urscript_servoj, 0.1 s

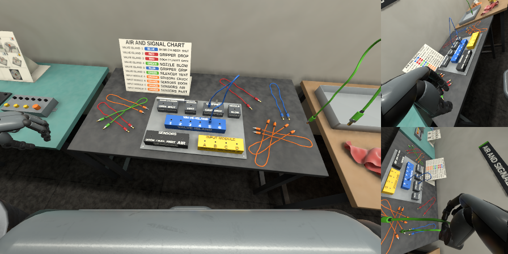R joints -43 91 59 88 -64 72 117, 457 -504 503, 25 -25 -94, 70 71 0, 0, tips 18 36 107, 25 53 108, 6 45 64, -14 43 56. L joints 80 142 -99 127 134 -49 -59, 332 469 306, -1 1 -100, -76 65 1, 25, tips 17 -26 123, 25 -67 125, 6 -67 124, -14 -68 121. Torso joints 774. Base. Head 0 57. Camera 120 0 715, 54 0 -84, 0 -100 0
servoj([-0.7474, 1.5958, 1.0309, 1.5370, -1.1116, 1.2617, 2.0434]) # right
rq_move(255) # right
set_thumb([0.018, 0.036, 0.107]) # right
set_index([0.025, 0.053, 0.108]) # right
set_middle([0.006, 0.045, 0.064]) # right
set_ring([-0.014, 0.043, 0.056]) # right
servoj([1.3938, 2.4797, -1.7243, 2.2245, 2.3455, -0.8545, -1.0298]) # left
rq_move(190) # left
set_thumb([0.017, -0.026, 0.123]) # left
set_index([0.025, -0.067, 0.125]) # left
set_middle([0.006, -0.067, 0.124]) # left
set_ring([-0.014, -0.068, 0.121]) # left
set_torso([0.774])
set_base([0.000, 0.000, 0.0000])
set_head([-0.0006, 0.9994])

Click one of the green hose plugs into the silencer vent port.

set_thumb([0.018, 0.042, 0.104]) # right
set_index([0.024, 0.047, 0.105]) # right
set_middle([0.006, 0.045, 0.063]) # right
set_ring([-0.013, 0.043, 0.056]) # right
rq_move(189) # left
set_thumb([0.016, -0.026, 0.123]) # left
set_ring([-0.015, -0.067, 0.121]) # left
set_base([0.000, 0.000, 0.0004])
